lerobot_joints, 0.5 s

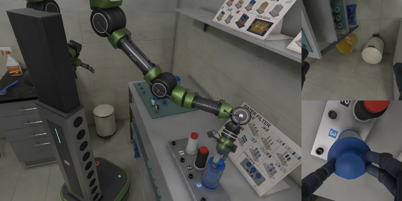R joints 89 44 45 -37 -100 -78, 31 -835 201, 4 1 -100, 97 -25 4, 45, tips 0 -32 145, 12 30 146, -12 30 146. L joints 6 -32 144 -23 -109 -64, 300 254 237, 41 -17 -90, -51 78 -37, 126, tips 0 75 145, 12 -74 147, -12 -74 147. Torso joints 828. Base. Camera -602 -806 883, 74 38 -56, 48 -88 4
{"right_j1.pos": 89.0, "right_j2.pos": 44.3, "right_j3.pos": 45.4, "right_j4.pos": -36.7, "right_j5.pos": -99.8, "right_j6.pos": -77.9, "right_grip.pos": 36, "right_thumb_x.pos": 0.0, "right_thumb_y.pos": -32.3, "right_thumb_z.pos": 145.0, "right_index_x.pos": 11.5, "right_index_y.pos": 29.9, "right_index_z.pos": 146.0, "right_middle_x.pos": -11.5, "right_middle_y.pos": 29.6, "right_middle_z.pos": 146.2, "left_j1.pos": 6.4, "left_j2.pos": -31.8, "left_j3.pos": 143.7, "left_j4.pos": -22.9, "left_j5.pos": -108.7, "left_j6.pos": -63.8, "left_grip.pos": 100, "left_thumb_x.pos": 0.0, "left_thumb_y.pos": 75.2, "left_thumb_z.pos": 145.4, "left_index_x.pos": 11.5, "left_index_y.pos": -74.1, "left_index_z.pos": 146.5, "left_middle_x.pos": -11.5, "left_middle_y.pos": -74.1, "left_middle_z.pos": 146.5, "t1.pos": 827.7, "forward.pos": 0.0, "left.pos": 0.0, "turn_left.pos": 0.0}

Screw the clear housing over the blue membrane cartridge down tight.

{"right_j1.pos": 91.0, "right_j2.pos": 29.5, "right_j3.pos": 71.0, "right_j4.pos": -23.5, "right_j5.pos": -69.9, "right_j6.pos": -141.8, "right_grip.pos": 36, "right_thumb_x.pos": 0.0, "right_thumb_y.pos": -32.5, "right_thumb_z.pos": 145.0, "right_index_x.pos": 11.5, "right_index_y.pos": 30.8, "right_index_z.pos": 146.0, "right_middle_x.pos": -11.5, "right_middle_y.pos": 30.5, "right_middle_z.pos": 146.2, "left_j1.pos": 6.2, "left_j2.pos": -31.8, "left_j3.pos": 143.7, "left_j4.pos": -22.9, "left_j5.pos": -108.7, "left_j6.pos": -63.7, "left_grip.pos": 100, "left_thumb_x.pos": 0.0, "left_thumb_y.pos": 75.2, "left_thumb_z.pos": 145.4, "left_index_x.pos": 11.5, "left_index_y.pos": -74.1, "left_index_z.pos": 146.5, "left_middle_x.pos": -11.5, "left_middle_y.pos": -74.1, "left_middle_z.pos": 146.5, "t1.pos": 827.7, "forward.pos": -0.1, "left.pos": 0.0, "turn_left.pos": 0.0}
